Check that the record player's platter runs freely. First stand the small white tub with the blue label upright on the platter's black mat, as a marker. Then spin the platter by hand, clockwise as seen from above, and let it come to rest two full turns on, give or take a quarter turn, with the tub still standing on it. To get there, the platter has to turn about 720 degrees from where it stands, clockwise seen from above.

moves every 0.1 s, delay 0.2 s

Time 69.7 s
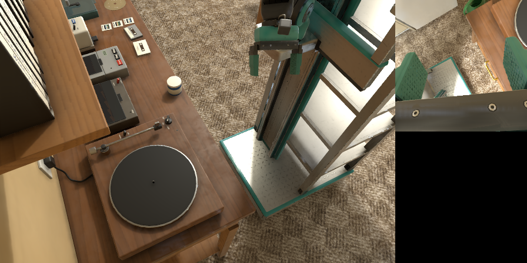C557 R548631373503573432401496491094e579551461

hold
R498502501500501500500
R494504502500502500500
R485509505500506500500
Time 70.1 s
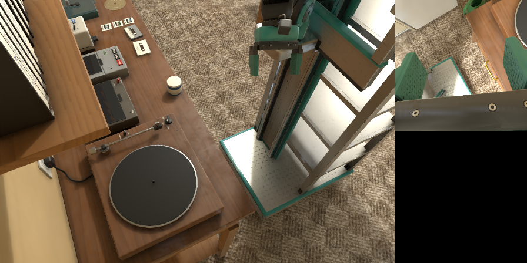C557 R548631373503573432400496491094e579551461

R476514508501509500500
R467520513501513499500
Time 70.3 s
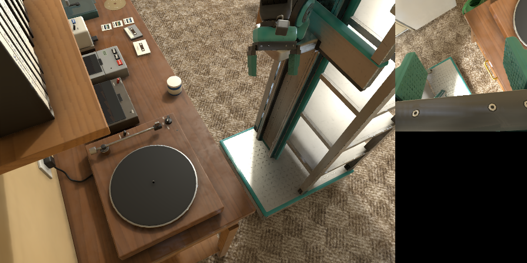C557 R545632374501573432400496494094e579551460

R459524516501516499500
R455525520501518500500
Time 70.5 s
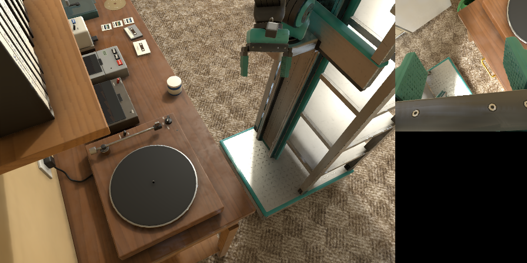C557 R537637378494574433400497506094e576551458

R454526522501518500500
R455525525501519500500
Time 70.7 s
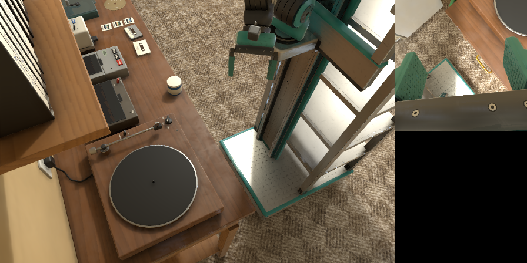C557 R529642381487574434401497516094e573551455

R455524527501519499500
R456523530501519499500
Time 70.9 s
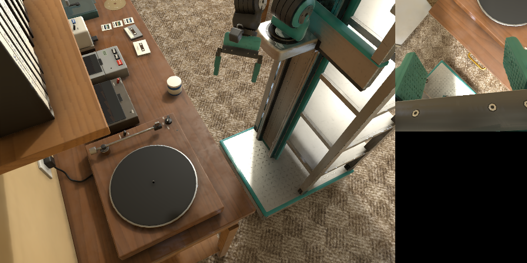C557 R520647386479574437404497528094e567551452

R457523531501519499500
R459524533501519500500
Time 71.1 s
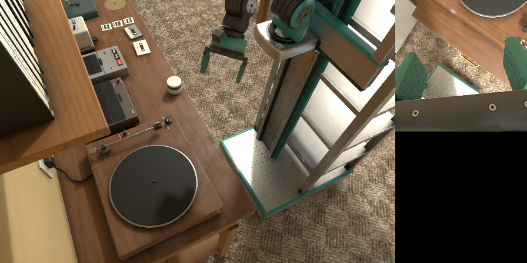C557 R511651392472575440409498541094e562552450

R461523535501519500500
R463524538501518499500
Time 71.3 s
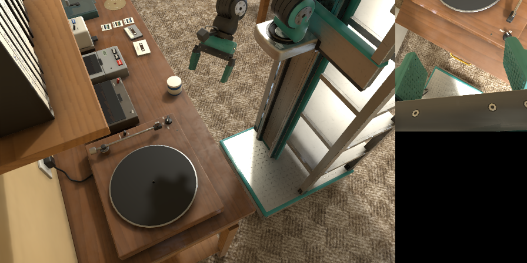C557 R500658400462576446417498556094e556554449

R467524539501518499500
R470526540501518499500
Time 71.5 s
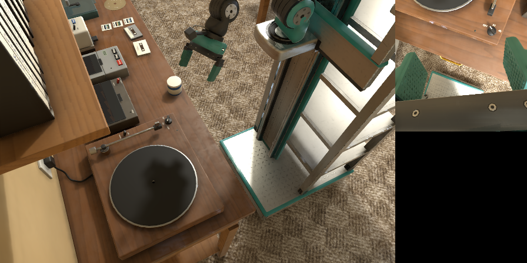C557 R495661406458576451423499563094e549556449

R472527541501517499500
R474529542501517499500
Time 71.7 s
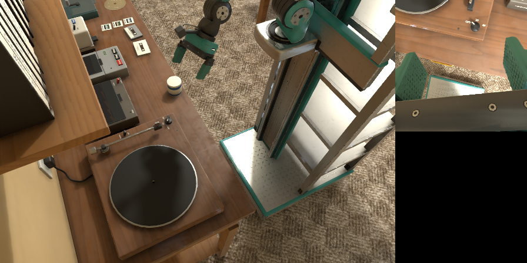C557 R487668417452577458434499575094e542558450

R477531542500517499500
R481534541500516499500
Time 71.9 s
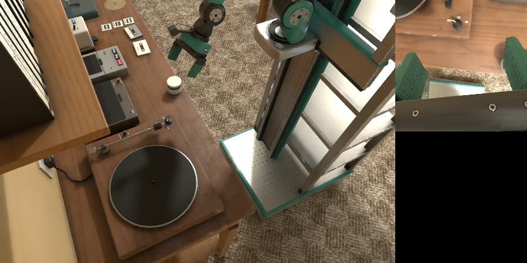C557 R483673424449577463441499580094e535562452

R485536540501514499500
R489539539501513499500
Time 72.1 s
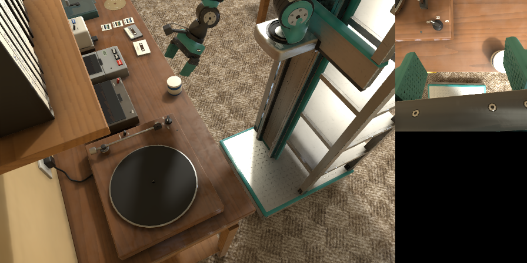C557 R479680432445578469450500587094e527566455

R493541536500513499500
R497542530500511499500
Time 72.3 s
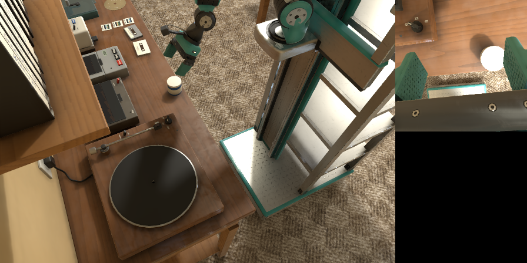C557 R476688440443578475459500591094e519573459

R501541524501509499500
R503536518501507500500
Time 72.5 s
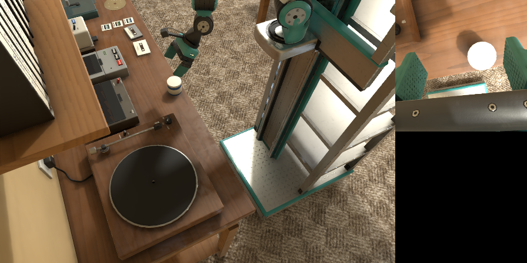C557 R476699448442579480468500595094e512580463

R504529513500505500500
R504522509500503500500
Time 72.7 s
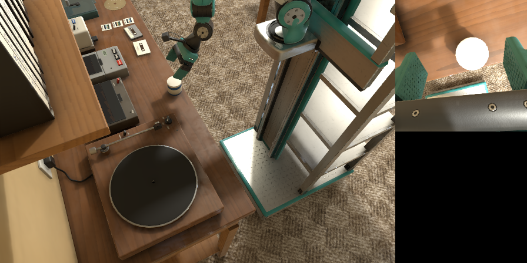C557 R476704451441579483471500596094e506587465

R503514505
R502507502500501500500
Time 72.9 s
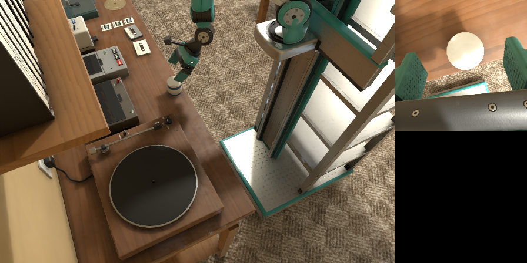C557 R477709453441579484474500597094e503593468

hold
R500500500
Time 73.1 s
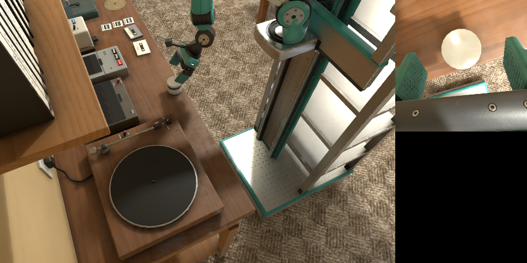C557 R477711454441579484474500597094e502595468

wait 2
R498502499
R496505496
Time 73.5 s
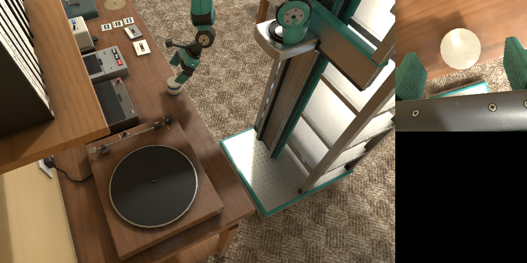C557 R477711454441579484475500597094e502595468

R493513495
R492522494
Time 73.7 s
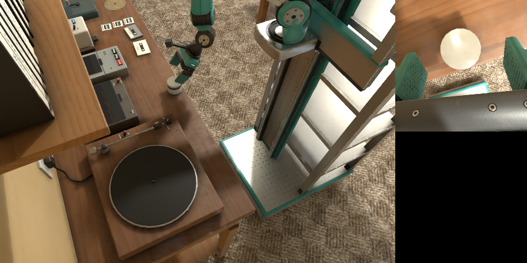C557 R477712453441579484475500597094e501596468

R492528496
R495529497
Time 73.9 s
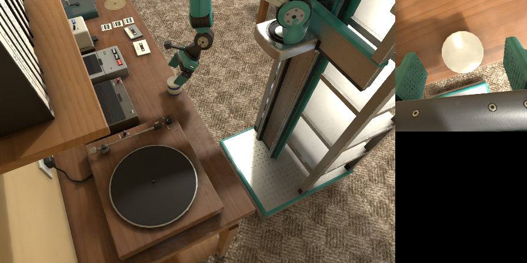C557 R475715452441579484475500597094e499600466

R496526499
R498521499
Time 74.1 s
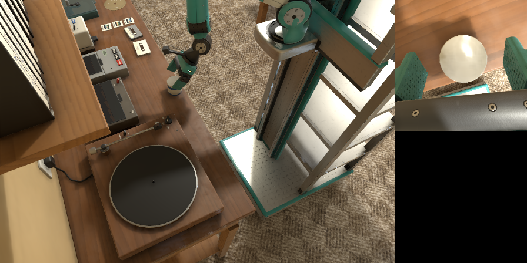C557 R474721451441579484475500597094e496606465

R498515499
R499510499
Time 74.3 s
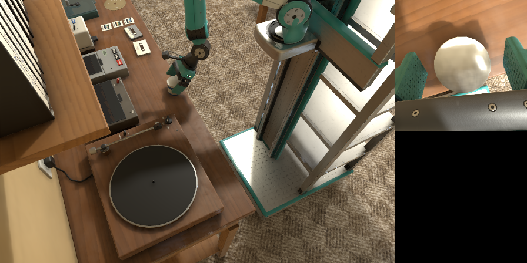C557 R473727451441579484475500597094e494611465

R499505500
hold
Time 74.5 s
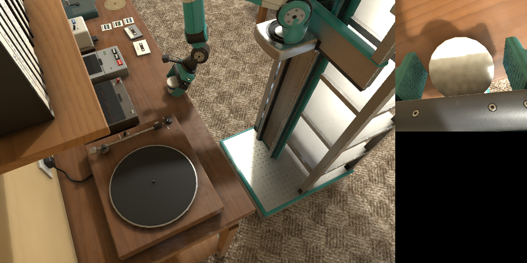C557 R473729451441579484475500597094e493613465

hold
R501500500500500500460
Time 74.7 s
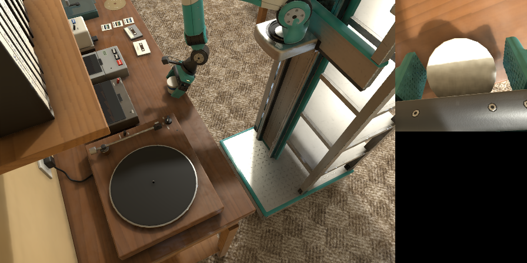C557 R472730451441579484475500597094e493614465

R501500500500500500460
R500500500500500500460
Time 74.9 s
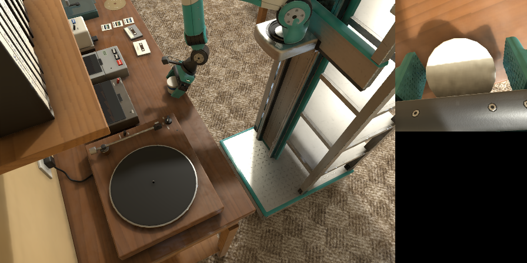C557 R473730451441579484475500597093e493614465

R500500500500500500460
R500500500500500500490
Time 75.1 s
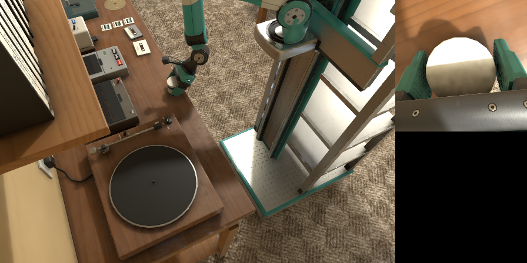C557 R473730451441579484475500597059e493614465

R500497500500500500490
R500492500500500500490
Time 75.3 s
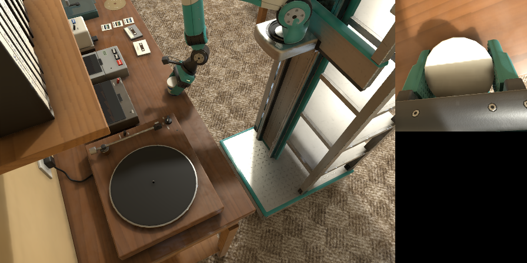C557 R473730451441579484475500597059e493614465

R500482500
R500471500
